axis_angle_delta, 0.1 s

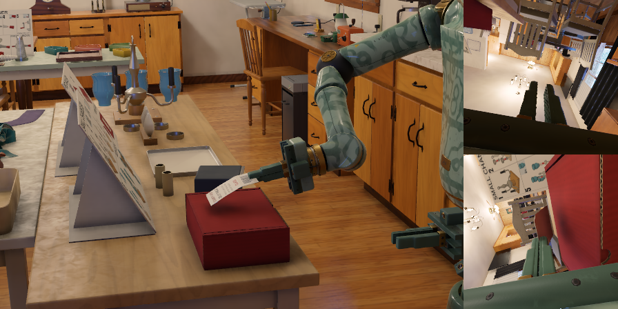R 557 -23 139, 97 14 -19, -19 -3 -98, 0. L 321 314 120, 99 15 -2, -15 99 -2, 12. Base. Camera 642 1563 630, -2 -96 -27, -100 3 -3

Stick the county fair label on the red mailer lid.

right position: -0.1 0.1 -0.4
left position: 0.0 0.0 0.0
base: 0.0 0.0 0.0
